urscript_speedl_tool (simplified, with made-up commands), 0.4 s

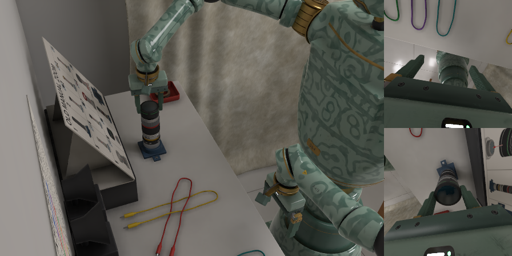R -115 888 1050, 0 100 0, -97 0 -25, 58. L 251 956 693, 0 100 0, -40 0 92, 110. Base. Camera 1874, 1 68 73, 100 -2 0

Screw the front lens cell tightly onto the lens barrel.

right: speedl(in_tool([-0.001, -0.001, 0.001, 0.00, 0.00, -0.65]), a=5)
right: rq_move(86)
left: speedl(in_tool([0.000, 0.000, 0.000, 0.00, 0.00, 0.00]), a=5)
left: rq_move(0)
set_base([0.000, 0.000, 0.000])
